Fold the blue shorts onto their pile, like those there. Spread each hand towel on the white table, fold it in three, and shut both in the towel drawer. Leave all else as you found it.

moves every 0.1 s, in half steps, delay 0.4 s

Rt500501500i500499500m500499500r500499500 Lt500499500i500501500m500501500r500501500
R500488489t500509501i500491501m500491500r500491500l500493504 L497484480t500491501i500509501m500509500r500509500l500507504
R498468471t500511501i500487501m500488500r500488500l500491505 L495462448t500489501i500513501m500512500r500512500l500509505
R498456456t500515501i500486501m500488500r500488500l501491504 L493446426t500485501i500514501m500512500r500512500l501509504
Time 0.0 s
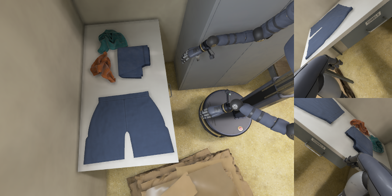C571 R579777420500600500401500489096t515488623i521606624m504606625r487607622l472604602e681725437 L609797324500600500599500511096t515512623i521394624m504394625r487393622l472396602e694723279

R499452452t500513500i500488500m500488500r500488500l501490504 L492442422t500487500i500512500m500512500r500512500l501510504
R498450456t500511500i500490500m500488500r500488500l500492503e486500492 L491440425t500489500i500510500m500512500r500512500l500508503
R497450458t500507500i500497500m500497500r500493500l500493502e480496507 L489438431i500503500m500503500r500507500l500507502
R497452460t501522498i500489499m500494499r500496500l500495500e478498500 L487436435t501478498i500511499m500506499r500505500l500505500
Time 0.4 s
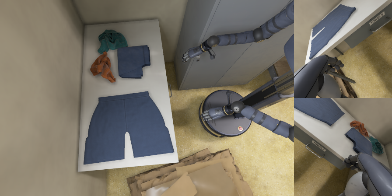C571 R579772416500600500401500489083t515497624i521595625m504597625r487597622l472597606e681725436 L608791318500600500599500511083t515503624i521405625m504403625r487403622l472403606e695722274

R498452461t500504500i500498500m500499500l500497500 L486436437t500494500i500503500m500502500r500502500l500503500
R497448458t501516498i500490499m500493499e475498492 L486436438t501483498i500511499m500508499e494454444
R497448458t499490500i500504500m500499500e468492505 L485434440t499510500i500496500m500501500
R497448460t500491500e467494498 L485432445
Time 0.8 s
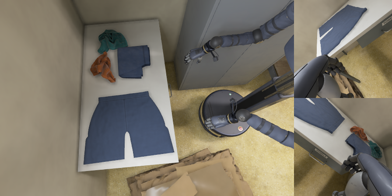C571 R578762406500600500401500489060t515510624i521585626m504586625r488585622l472587610e678725434 L606778302500600500599500511060t515490624i521415626m504414625r488415622l472413610e696715260

R498448461e471496482 L484430448t499512501
R498446461e464492488 L482430452
R497446460e457488500 L480428453
R497448460e458490492 L481430456
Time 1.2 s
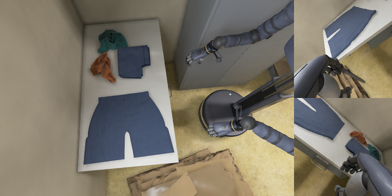C571 R578751397500600500401500489046t515519624i521579625m504582625r488584622l472585609e673725433 L603764289500600500599500511045t515480624i521422625m504419625r488417622l472415609e695705248

R497446460e459488484 L479428460
R498444461e451482493 L478426463
R498444462e450482491 L478424463
R497442464e448478490 L476422467
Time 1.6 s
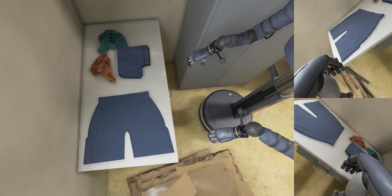C571 R577739389500600500401500489057t515511624i521583625m504583625r488584622l472585609e665723431 L599749278500600500599500511057t515489624i521417625m504417625r488417622l472415609e693695240

R498440462e445472491 L473418470
R497440464e442468494 L472418472
R497442464e441466492 L471418476
R498456473e459474490 L479438483
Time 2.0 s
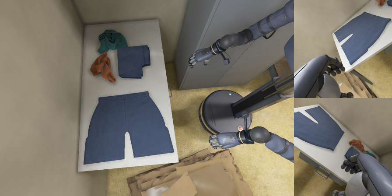C571 R576727381500600500401500489057t515511624i521583625m504583625r488584622l472585609e655720429 L594733270500600500599500511057t515489624i521417625m504417625r488417622l472415609e690687234

R498480488 L491472494
L500494500
L502500501
hold
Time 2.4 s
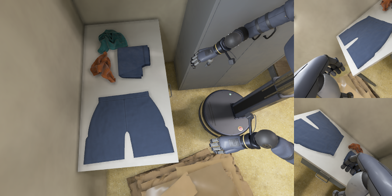C571 R576715373500600500401500489057t515511624i521583625m504583625r488584622l472585609e643713427 L588715264500600500599500511057t515489624i521417625m504417625r488417622l472415609e685681232

R500500500 B503500500
B509500500
B518500500
B528500500
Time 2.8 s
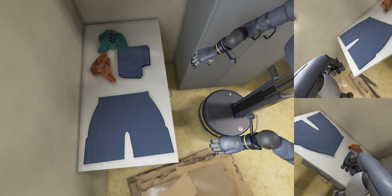C571 R576713372500600500401500489057t515511624i521583625m504583625r488584622l472585609e641712426 L588713264500600500599500511057t515489624i521417625m504417625r488417622l472415609e684680232

B537500500
B545500500
B552500500
B557500500
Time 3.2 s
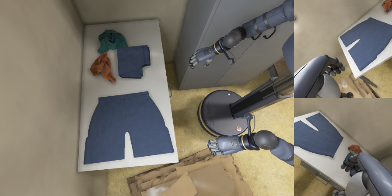C571 R572713371499600500401499489057t515511624i521583625m504583625r488584622l472585609e637712426 L584713263500600500599500511057t515489624i521417625m504417625r488417622l472415609e680680232

B562500500
B565500500
B568500500
B569500500
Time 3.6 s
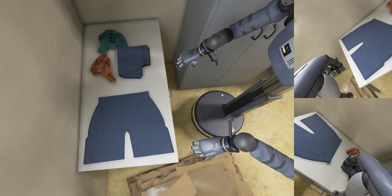C571 R551713369500600500401500489057t515511624i521583625m504583625r488584622l472585609e619712424 L563713261500600500599500511057t515489624i521417625m504417625r488417622l472415609e662680230

B568500500
B566500500
B563500500
B559500500
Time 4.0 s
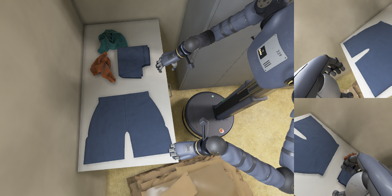C571 R522713366500600500401500489057t515511624i521583625m504583625r488584622l472585609e591712420 L534713258500600500599500511057t515489624i521417625m504417625r488417622l472415609e634680226

B553500500
B547500500
B539500500
B531500500
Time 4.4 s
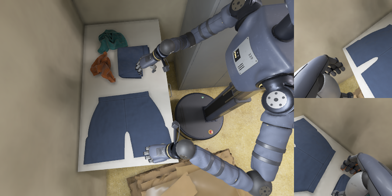C571 R494714363500600500401500489057t515511624i521583625m504583625r488584622l472585609e563712417 L506714255500600500599500511057t515489624i521417625m504417625r488417622l472415609e605680223

B522500500
B512500500
hold
hold
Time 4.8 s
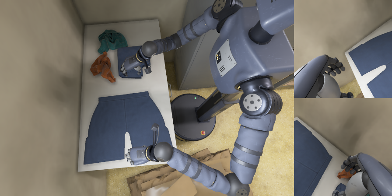C571 R474714360500600500401500489057t515511624i521583625m504583625r488584622l472585609e542712415 L487714252500600500599500511057t515489624i521417625m504417625r488417622l472415609e585680221

hold
hold
hold
hold
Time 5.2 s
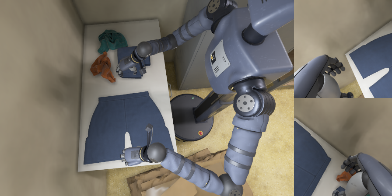C571 R470714360500600500401500489057t515511624i521583625m504583625r488584622l472585609e536712414 L482714252500600500599500511057t515489624i521417625m504417625r488417622l472415609e579680220

B506500500
B518500500
B533500500
B545500500
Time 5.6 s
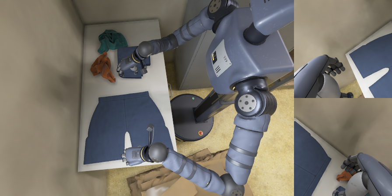C571 R471713360500600500401500489057t515511624i521583625m504583625r488584622l472585609e536712414 L483713252500600500599500511057t515489624i521417625m504417625r488417622l472415609e579680220

B554500500
B559500499
B558500499
B552500500
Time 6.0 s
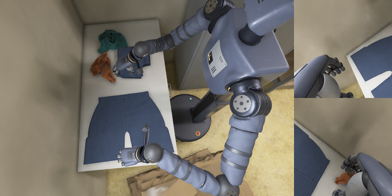C571 R463712359499600500401499489057t515511624i521583625m504583625r488584622l472585609e529712413 L475712251499600500599501511057t515489624i521417625m504417625r488417622l472415609e572680219

B543500500
B531500500
B516500500
hold
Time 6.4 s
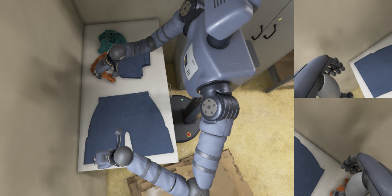C571 R436714356500600500401500489057t515511624i521583625m504583625r488584622l472585609e505712411 L448714248500600500599500511057t515489624i521417625m504417625r488417622l472415609e547680217

hold
hold
hold
hold
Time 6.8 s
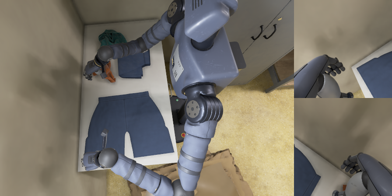C571 R424714355501600500401501489057t515511624i521583625m504583625r488584622l472585609e491712409 L436714247501600500599499511057t515489624i521417625m504417625r488417622l472415609e533680215

hold
hold
hold
hold
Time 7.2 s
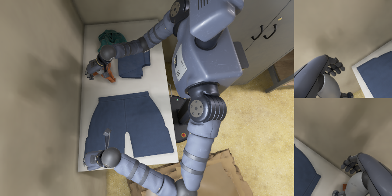C571 R427713355500600500401500489057t515511624i521583625m504583625r488584622l472585609e491712409 L439713247500600500599500511057t515489624i521417625m504417625r488417622l472415609e534680215

R502502501 L502502501
R498512499e500512500 L498512499e500512500
R498524499e500524500 L498524499e500524500
R500534500e498534499 L500534500e500534500
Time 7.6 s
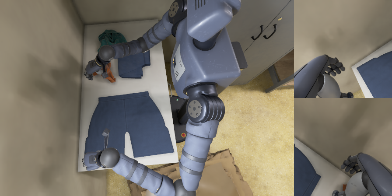C571 R426713355500600500401500489057t515511624i521583625m504583625r488584622l472585609e491712409 L438713247500600500599500511057t515489624i521417625m504417625r488417622l472415609e534680215

R500540500e500540500 L500540500e500540500
R502550501e504546501 L502548501e500544500
R500552500e506546502 L500552500e502546501
R500546500e502544501 L500546500e502544501
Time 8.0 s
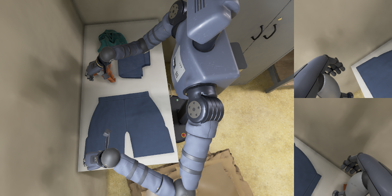C571 R426717355500600500401500489057t515511624i521583625m504583625r488584622l472585609e491714409 L438717247500600500599500511057t515489624i521417625m504417625r488417622l472415609e534683215

R500540500e500542500 L500540500e500542500
R500540500e500542500 L500540500e500542500
R500542500e500542500 L500542500e500542500
R502544501e500542500 L499544502e500542500
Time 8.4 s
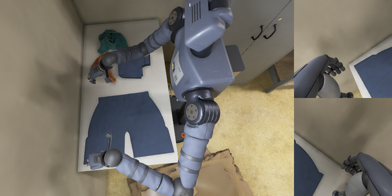C571 R426728355500600500401500489057t515511624i521583625m504583625r488584622l472585609e492724409 L438728247500600500599500511057t515489624i521417625m504417625r488417622l472415609e534692215

R502540501e500542500 L500540500e500542500
R500540500e500542500 L500538500e500542500
R500540500e500542500 L502540501e500542500
R500542500e500542500 L502542501e500542500
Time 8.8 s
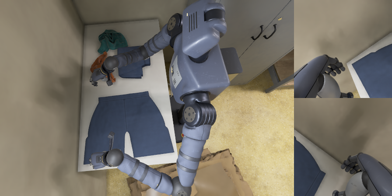C571 R426737355500600500401500489057t515511624i521583625m504583625r488584622l472585609e492733409 L438737247500600500599500511057t515489624i521417625m504417625r488417622l472415609e534701215

R500540500e500542500 L500542500e500540500
R500542500e500542500 L500542500e500540500
R500542500e500542500 L500542500e500542500
R499540502e500542500 L500540500e500542500
